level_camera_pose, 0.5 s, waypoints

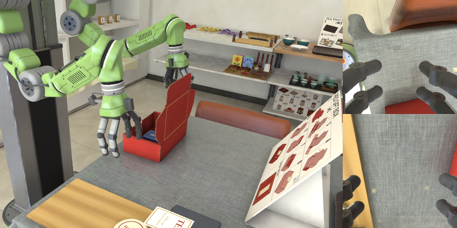R -109 435 724, 16 98 -7, 43 -1 90, 94, tips 19 -55 146, 18 55 146, -18 55 146, -18 -55 146. L 61 424 1172, 16 98 -7, 81 -17 -56, 44, tips 18 30 147, 18 -30 147, -18 -30 147, -18 30 147. Base. Camera 551, 3 42 91, 100 -6 0
R473609431516598493543499590094t500500500i500500500m500500500r500500500 L515606543516598493581483444044t500500500i500500500m500500500r500500500 B500500500

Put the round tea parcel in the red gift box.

R478608396514599493543500590094 L515606543516598493581483444045
